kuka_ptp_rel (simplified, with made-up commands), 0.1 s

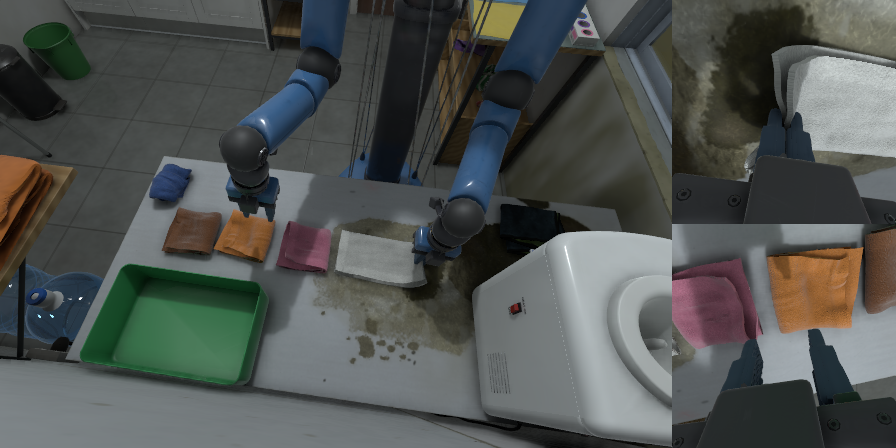R joints 13 13 95 -5 -107 -15, 500 -334 912, 0 -9 -100, 0 -100 9, 45. L joints -17 16 72 5 -87 15, 514 66 810, 0 -9 -100, -3 -100 9, 5. Torso joints 753. Base. Camera 824 -121 1540, -45 -5 -89, -15 99 2

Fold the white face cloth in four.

L: PTP_REL {A1 -0.66, A2 0.13, A3 0.88, A4 -0.25, A5 -1.01, A6 0.76}
L: GRIP(0.0)
